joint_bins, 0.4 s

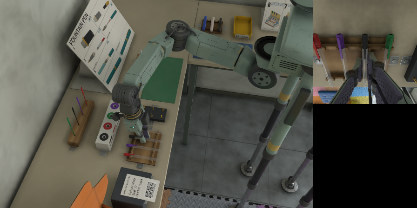R joints 6 97 -88 94 -71 95 77, 582 345 813, -20 -4 -98, 20 -98 0, 8. Torso joints 571. Camera 273 958 1865, 24 -58 -78, -93 -38 0

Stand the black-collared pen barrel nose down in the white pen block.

130 135 133 132 127 128 131 1 128
